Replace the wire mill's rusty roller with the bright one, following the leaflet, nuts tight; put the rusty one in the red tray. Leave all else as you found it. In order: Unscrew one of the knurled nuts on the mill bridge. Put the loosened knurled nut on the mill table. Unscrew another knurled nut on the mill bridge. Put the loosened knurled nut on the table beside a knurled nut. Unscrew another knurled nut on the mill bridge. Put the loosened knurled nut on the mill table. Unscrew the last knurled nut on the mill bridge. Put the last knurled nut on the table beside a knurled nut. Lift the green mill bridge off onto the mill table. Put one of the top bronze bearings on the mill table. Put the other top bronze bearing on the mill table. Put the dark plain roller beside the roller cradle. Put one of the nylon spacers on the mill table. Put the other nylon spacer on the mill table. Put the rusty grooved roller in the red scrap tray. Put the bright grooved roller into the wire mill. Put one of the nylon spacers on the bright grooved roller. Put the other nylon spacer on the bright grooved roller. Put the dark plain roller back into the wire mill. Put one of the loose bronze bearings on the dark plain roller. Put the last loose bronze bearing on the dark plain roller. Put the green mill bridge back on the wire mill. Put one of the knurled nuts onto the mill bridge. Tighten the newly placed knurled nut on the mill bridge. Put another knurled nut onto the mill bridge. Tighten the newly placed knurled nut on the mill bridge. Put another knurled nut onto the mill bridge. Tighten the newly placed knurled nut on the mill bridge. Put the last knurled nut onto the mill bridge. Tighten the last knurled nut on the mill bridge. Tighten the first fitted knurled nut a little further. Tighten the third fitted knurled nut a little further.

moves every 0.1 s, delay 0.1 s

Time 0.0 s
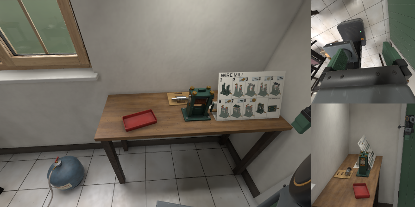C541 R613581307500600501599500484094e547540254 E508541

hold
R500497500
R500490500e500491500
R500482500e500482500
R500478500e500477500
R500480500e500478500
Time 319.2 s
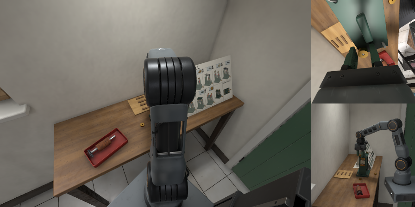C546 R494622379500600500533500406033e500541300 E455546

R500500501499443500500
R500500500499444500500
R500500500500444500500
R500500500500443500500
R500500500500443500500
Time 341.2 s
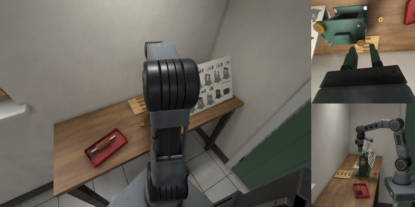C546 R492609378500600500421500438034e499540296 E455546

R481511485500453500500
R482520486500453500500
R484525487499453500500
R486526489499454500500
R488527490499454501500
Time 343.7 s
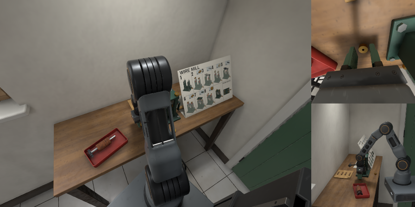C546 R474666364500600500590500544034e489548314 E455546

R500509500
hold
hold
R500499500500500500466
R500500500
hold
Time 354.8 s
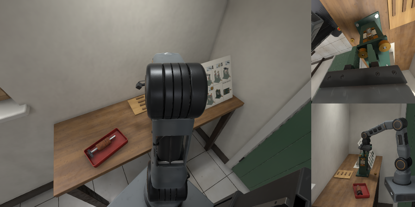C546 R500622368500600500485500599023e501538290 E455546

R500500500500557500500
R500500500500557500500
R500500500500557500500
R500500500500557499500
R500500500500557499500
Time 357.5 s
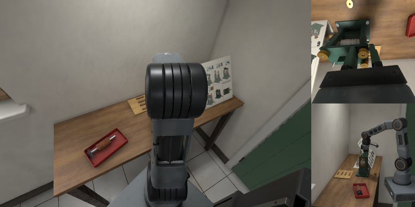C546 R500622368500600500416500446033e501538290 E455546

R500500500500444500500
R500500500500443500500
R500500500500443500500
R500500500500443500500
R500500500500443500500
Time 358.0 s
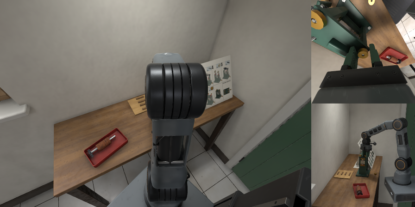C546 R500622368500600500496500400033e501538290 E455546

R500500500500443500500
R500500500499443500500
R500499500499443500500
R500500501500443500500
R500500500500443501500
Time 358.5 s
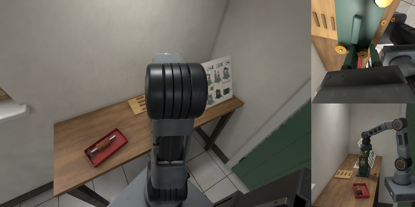C546 R500622368500600500585500447033e501538290 E455546

R500500500499444500500
R500500500500444500500
R499500500500443500500
R500500500500443500500
R500500500500443500500
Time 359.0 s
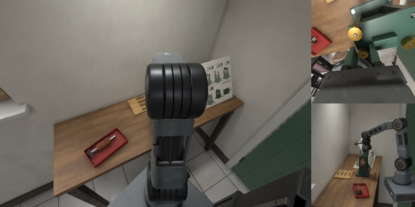C546 R500622368500600500589500546033e501538290 E455546

R500500500499443500500
R500500500499443500500
R500500500500443500500
R500500500500443501500
R500500500500443500500
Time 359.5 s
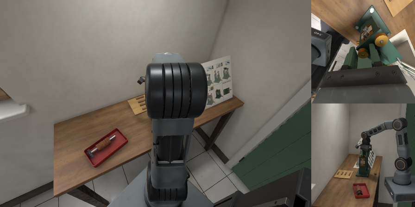C546 R500622368500600500504500600033e501538290 E455546

R500500500500444500500
R500499500500446500467
R500500500500460500500
R500500500500477500500
R500500500500491500500
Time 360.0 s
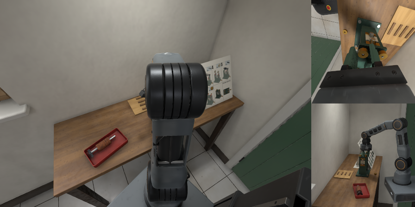C546 R500622368500600500421500561033e501538290 E455546

hold
R500500500500500500500
hold
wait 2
R500500500500523500500
R500500500500546500500
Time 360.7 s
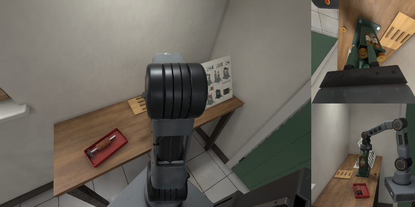C546 R500622368500600500418500557024e501538290 E455546

R500500500500556500500
R500500500500557500500
R500500500500557500500
R500500500500557500500
R500500500500557500500
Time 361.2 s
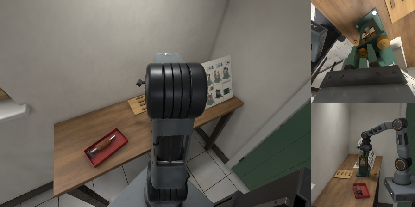C546 R500622368500600500507500600024e501538290 E455546

R500500500500557499500
R500500500500557499500
R500500500500557499500
R500500500501557500500
R500500500501557499500
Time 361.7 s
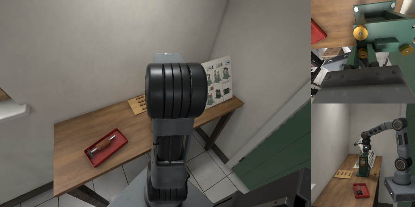C546 R500622368500600500590501544024e501538290 E455546

R500500500500557499500
R500500500500557500500
R500500500500556500500
R500500500500556499500
R500500500500557499500
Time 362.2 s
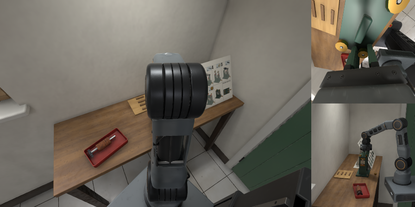C546 R500622368500600500583501445024e501538290 E455546

R500500500500557500500
R500500500500557500500
R500500500500557500500
R500500500500557500500
R500500500500557499500
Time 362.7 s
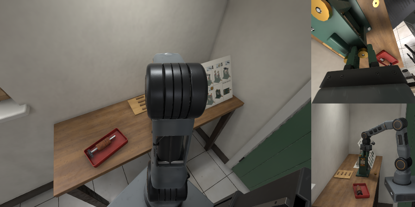C546 R500622368500600500494500400024e501538290 E455546

R500500500500557499500
R500500500500554500510
R500500500500540500509
R500500500500523500500
R500500500500510500500
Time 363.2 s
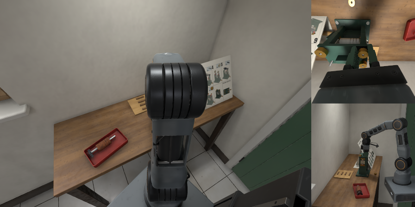C546 R500622368500600500419500442030e501538290 E455546

hold
hold
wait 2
R500500500500477500500
R500500500500453500500
R500500500500443500500
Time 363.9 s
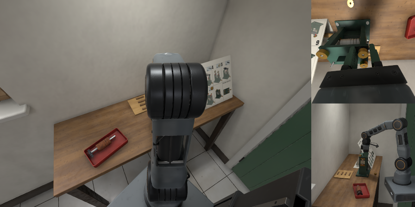C546 R500622368500600500423500436033e501538290 E455546

R500500500500443500500
R500500500500443500500
R500499500500443500500
R500499500500443500500
R500500500499444500500
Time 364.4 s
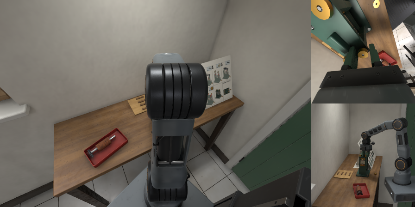C546 R500622368500600500517500401033e501538290 E455546

R500500500499444500500
R500500500500443500500
R500500500500443501500
R500500500500443500500
R500500501500443500500
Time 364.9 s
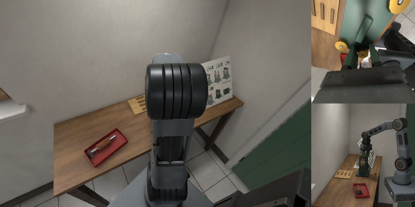C546 R500622368500600500594500465033e501538290 E455546

R500500500500443500500
R500500500499443500500
R500500500499443500500
R500500500500443500500
R500500500500444500500
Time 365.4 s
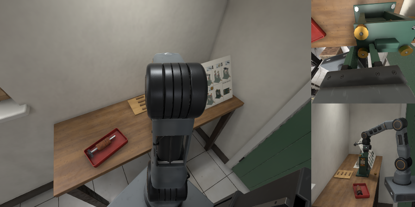C546 R500622368500600500577500564033e501538290 E455546

R500500500500444500500
R500500500500443500500
R500500500500443500500
R500500500500443500500
R500500500500443500500
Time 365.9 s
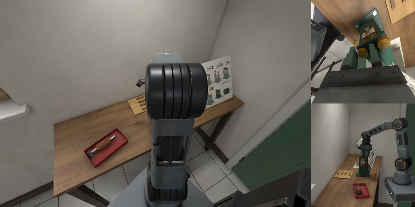C546 R500622368500600500483500599033e501538290 E455546

R500500500499443500500
R500500500499443500500
R500500500500446500467
R500500500500461501500
R500500500500477501500
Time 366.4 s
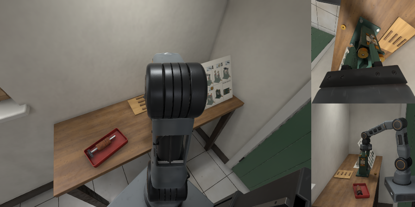C546 R500622368500600500407500536033e501538290 E455546

R500500500500490500500
hold
hold
hold
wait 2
R500500500500523500500
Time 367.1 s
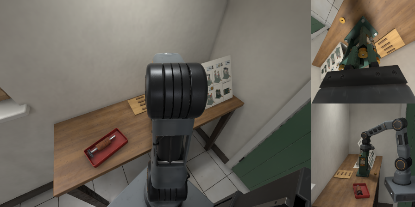C546 R500622368500600500401500516023e501538290 E455546

R500500500500547500500
R500500500500556500500
R500500500500556499500
R500500500500557499500
R500500500500557499500
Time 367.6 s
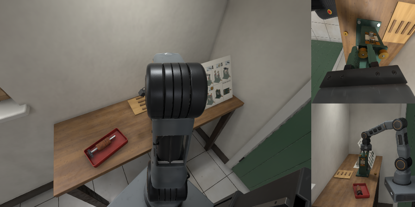C546 R500622368500600500438500578023e501538290 E455546

R500500500500557500500
R500500500500557500500
R500500500500557499500
R500500500500557499500
R500500500500557500500
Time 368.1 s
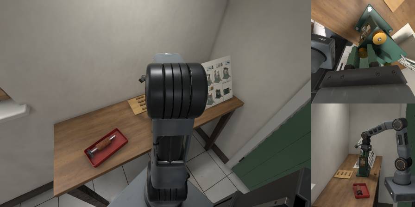C546 R500622368500600500537500593023e501538290 E455546

R500500500500557500500
R500500500500557500500
R500499500500557500500
R500499500500557499500
R500500500500557499500
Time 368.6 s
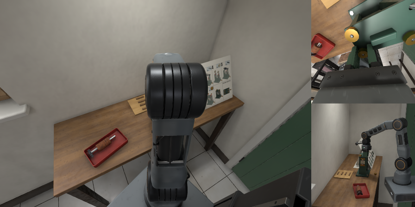C546 R500622368500600500599500514023e501538290 E455546

R500499500500557499500
R500499500500557499500
R500499500500557499500
R500499500500557499500
R500499500500556499500
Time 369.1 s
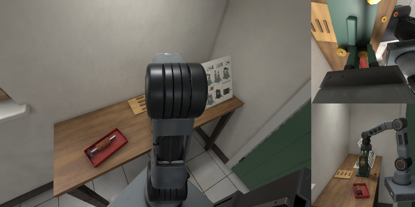C546 R500622368500600500561500421023e501538290 E455546

R500499500500557499500
R500499500500557499500
R500499500500557499500
R500499500500557500500
R500499500500554500510
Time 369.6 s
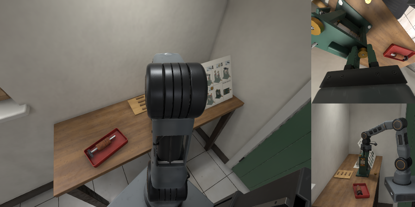C546 R500622368500600500463500407023e501538290 E455546

R500499500500539500500
R500499500500523500500
R500499500500510499500
hold
R500500500500500500500
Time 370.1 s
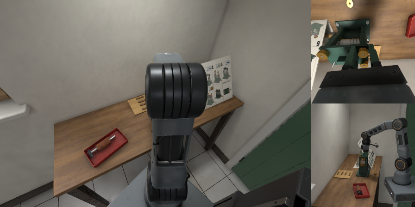C546 R500622369500600500416500446033e501538290 E455546

hold
hold
hold
R500500500500478500500
R500500500500457500500
R500500500500448500500
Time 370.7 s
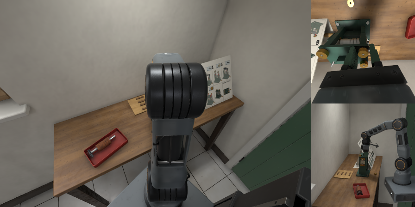C546 R500622368500600500423500436033e501538290 E455546

R500500500500447500500
R500500500500447500500
R500500500499447500500
R500500500499447500500
R500500500500447501500
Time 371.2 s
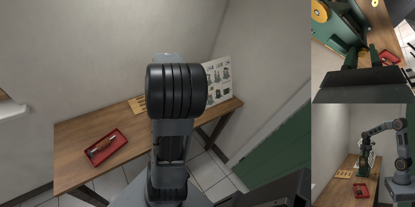C546 R500622368500600500509500400033e501538290 E455546

R500500500500447501500
R500500500500447500500
R500500500500447500500
R500500500500448500500
R500500500500448500500
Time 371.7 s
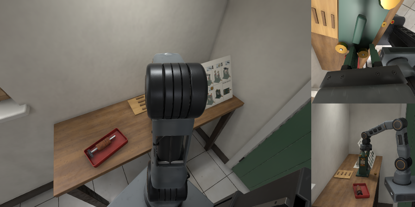C546 R500622368500600500588500452033e501538290 E455546

R500500500500447500500
R500500500499447500500
R500500500500447500500
R500500500500447500500
R500500500500447500500
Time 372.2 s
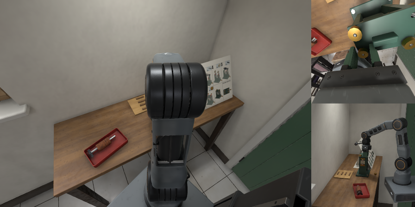C546 R500622368500600500589500545033e501538290 E455546

R500500500500447500500
R500500500500447500500
R500500500500447500500
R500500500500447500500
R500500500500448500500
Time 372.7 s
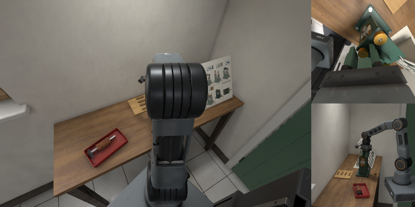C546 R500622368500600500513500599033e501538290 E455546

R500500500500448500500
R500500500500447500500
R500500500500447500500
R500500500500447500500
R500500500499450500467
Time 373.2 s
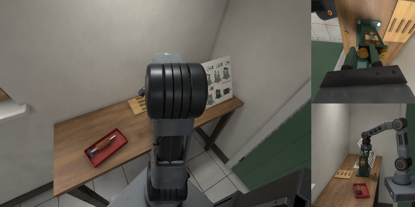C546 R500622368500600500425500567033e501538290 E455546

R500500500500463500500
R500500500500478500500
R500500500500490500500
hold
hold
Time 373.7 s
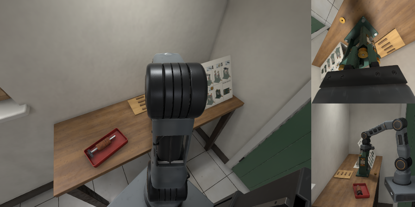C546 R500622368500600500401500515024e501538290 E455546

hold
hold
R500500500500523500500
R500500500500545500500
R500500500500553500500
R500500500500554500500
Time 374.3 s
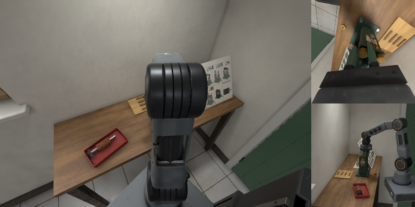C546 R500622368500600500416500554024e501538290 E455546

R500500500500554500500
R500500500500554500500
R500500500500554500500
R500500500500554499500
R500500500500554499500
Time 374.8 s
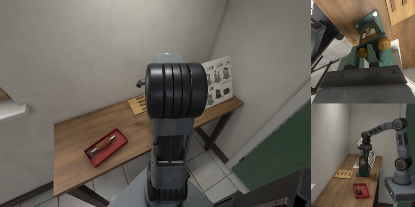C546 R500622368500600500499500600024e501538290 E455546

R500500500500554500500
R500500500500554500500
R500500500500554500500
R500500500500555500500
R500500500500555499500
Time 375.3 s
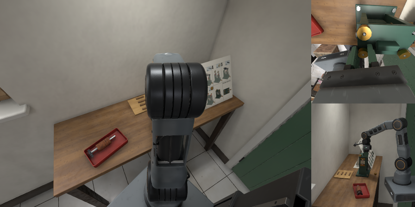C546 R500622368499600500583500556024e501538290 E455546

R500500500500554499500
R500500500500554499500
R500500500500554499500
R500500500500554499500
R500500500500554499500
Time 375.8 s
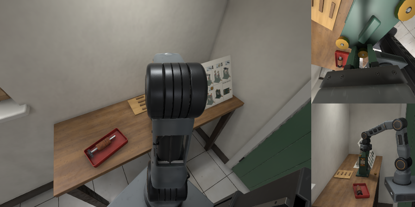C546 R500622368499600500592501460024e501538290 E455546

R500500500500554499500
R500500500500554499500
R500500500500554499500
R500500500500555499500
R500500500500555499500
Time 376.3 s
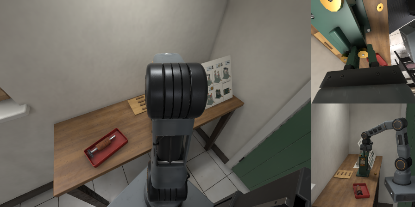C546 R500622368500600500516500401024e501538290 E455546

R500500500500554500500
R500500500500554500500
R500500500500554500500
R500499500500550500500
R500499500500532500500
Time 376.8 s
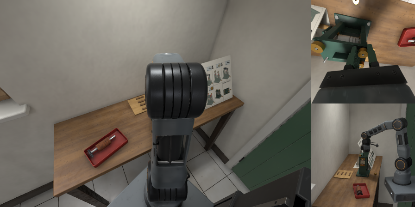C546 R500622368500600500426500432024e501538290 E455546

R500499500500513500500
hold
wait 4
R500499500500500500510
hold
hold
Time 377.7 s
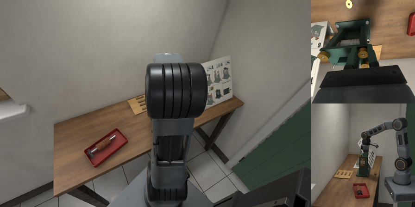C546 R500622368500600500414500448024e501538290 E455546

hold
hold
hold
R500498500
R500487500
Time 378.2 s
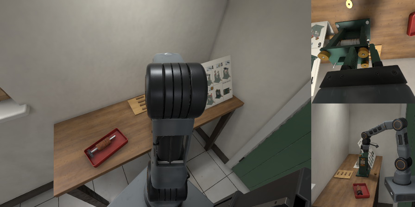C546 R500622368500600500414500448034e501538290 E455546

R501477499500495500500
R505472496500479500500
R511475492500463500500
R518487487500455500500
R523501483500453500500
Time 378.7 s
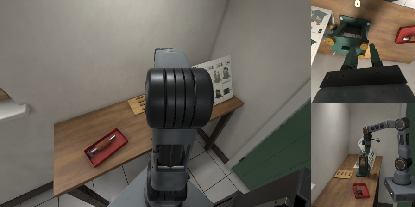C546 R503611366500600501439500421034e501538285 E455546

R523513483499453500500
R521520485499452500500
R518525487500452500500
R515527489500452500500
R512529491500453500500
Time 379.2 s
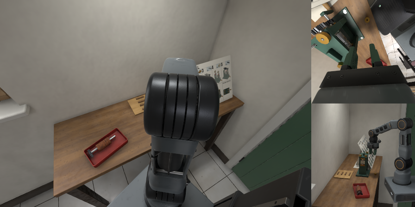C546 R514620358499600500522500402034e502537280 E455546

R511531493500453500500
R509532493500452500500
R507532494500452500500
R506533496500453500500
R505533497500453500500
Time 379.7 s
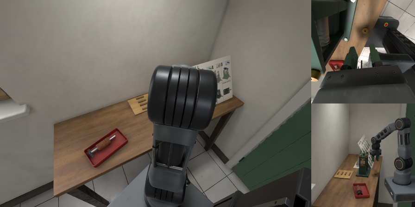C546 R519637354499600500589500454034e503538285 E455546

R503533497500452500500
R502532498500453500500
R501529499500458500500
R501523500501466500500
R500513500501481500500
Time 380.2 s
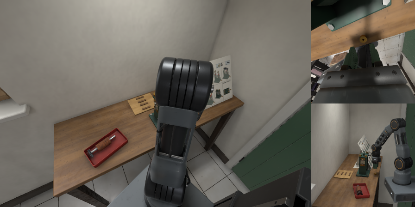C546 R520654353500600500594500534034e507540297 E455546

hold
R500500500500499500500
hold
hold
R500512500
